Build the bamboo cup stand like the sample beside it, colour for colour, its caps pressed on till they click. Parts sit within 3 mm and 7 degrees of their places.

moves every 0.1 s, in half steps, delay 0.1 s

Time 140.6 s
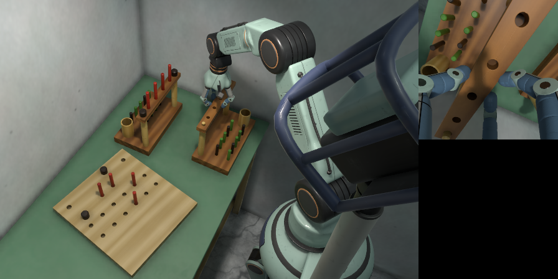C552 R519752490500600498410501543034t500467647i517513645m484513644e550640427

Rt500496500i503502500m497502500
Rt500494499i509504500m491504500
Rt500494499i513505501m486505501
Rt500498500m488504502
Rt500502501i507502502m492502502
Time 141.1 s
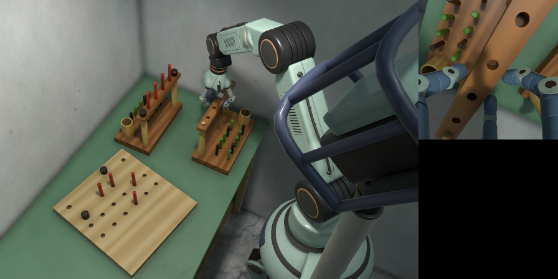C552 R519752490500600498410501543052t500460646i526517645m475517645e550640427

R500496500t500503500
R498482499
R491470493t500501500m499500500
R474462480
R452460466
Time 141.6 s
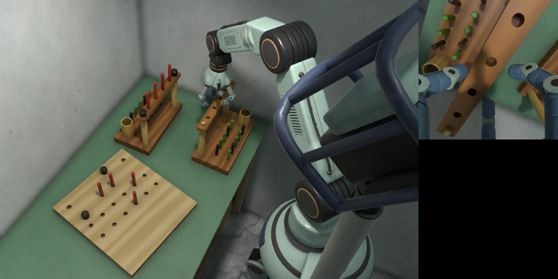C552 R517747489500600498410501543057t500463647i531519647m469518647e550638424

R431472449
R417486439
R413498434499498502500
R415504432501496502500
R419512427501496502500
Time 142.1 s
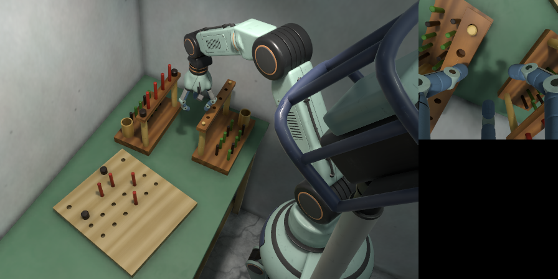C552 R497743474500600498409501542057t500463647i531519647m469518647e542636415

R424518424501496502500
R424522422501494502500
R426524423501494502500
R426526425501494502500
R423530428501494502500
